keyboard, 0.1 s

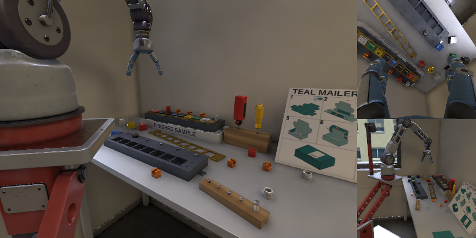R -161 -6 861, 0 100 0, -99 0 -14, 126, tips 18 -74 147, 18 74 147, -18 74 147, -18 -74 147. Camera 324, 0 25 97, 100 1 0

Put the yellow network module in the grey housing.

> d7
